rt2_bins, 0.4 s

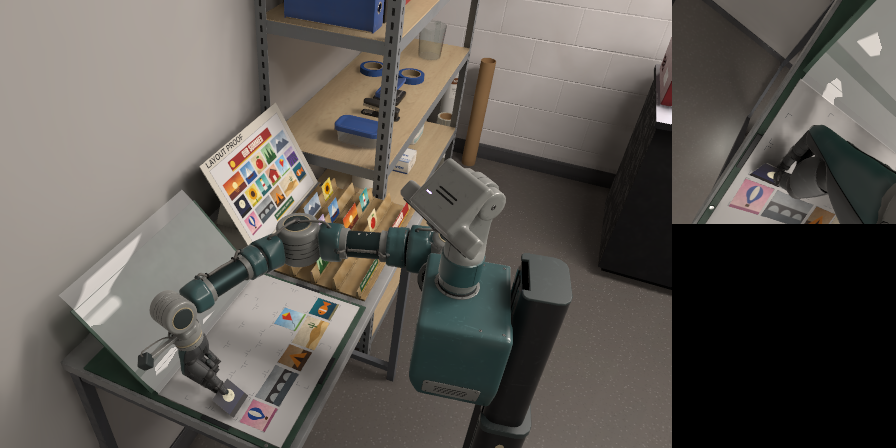R 498 115 41, -77 14 -63, 59 -26 -77, 0, tips 15 40 125, 17 51 126, 6 44 67, -10 41 59, -21 40 53. Base. Camera 117 784 1084, 16 -77 -62, -97 -23 3

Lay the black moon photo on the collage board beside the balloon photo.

0 127 128 125 128 129 128 255 128 128 128 128 128 128 128 128 128 128 128 128 128 128 128 128 128 128
